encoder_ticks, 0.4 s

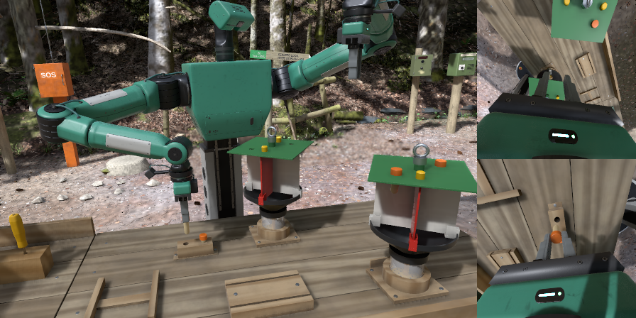R joints 78 60 -99 125 -107 78 -15, 445 -261 917, 0 0 -100, -99 14 0, 22. L joints 117 33 -92 82 111 -106 -87, 618 188 1317, 0 0 -100, 67 -74 0, 30. Torso joints 701. Base. Camera 1353 -361 1368, -91 28 -29, 30 95 -4
2935,2726,920,3465,835,2931,1882,22,3384,2427,1001,2981,3312,847,1062,30,701,0,0,2048

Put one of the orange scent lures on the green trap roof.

3044,2684,982,3483,972,3030,1917,1,3385,2427,1001,2981,3313,846,1062,30,701,0,0,2048
